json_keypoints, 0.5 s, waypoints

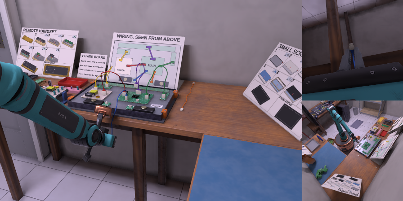R 631 51 705, 75 7 -66, -10 100 0, 11. Base. Camera -105 -508 1347, 81 40 -44, 44 -90 -1
{"arm": {"points": [541.3, 42.5, 784.3, 632.9, 35.6, 705.5, 629.8, 66.5, 705.4]}, "base": [0.0, 0.0, 0.000]}

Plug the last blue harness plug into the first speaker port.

{"arm": {"points": [555.5, 52.4, 957.7, 632.8, 53.4, 865.4, 629.9, 73.2, 865.3]}, "base": [0.0, -0.1, 0.000]}
